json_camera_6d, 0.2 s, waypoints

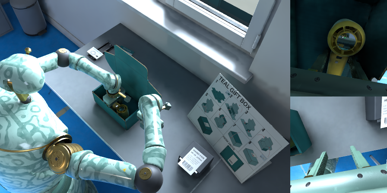R 21 152 1208, 0 58 82, 71 57 -41, 60. L -155 53 1461, 0 58 81, -71 57 -41, 54. Base. Camera 1261, 0 -57 -82
{"right": {"position": [0.021, 0.152, 1.208], "rotation": [0.704, -0.581, 0.409, 0.710, 0.572, -0.410], "gripper": 0.060}, "left": {"position": [-0.155, 0.053, 1.461], "rotation": [0.702, 0.579, -0.415, -0.712, 0.572, -0.406], "gripper": 0.054}, "base": [0.000, 0.000, 0.000]}

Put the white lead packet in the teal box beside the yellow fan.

{"right": {"position": [0.021, 0.152, 1.207], "rotation": [0.704, -0.581, 0.409, 0.710, 0.572, -0.410], "gripper": 0.060}, "left": {"position": [-0.155, 0.048, 1.455], "rotation": [0.702, 0.579, -0.415, -0.712, 0.572, -0.406], "gripper": 0.054}, "base": [0.000, 0.000, 0.000]}
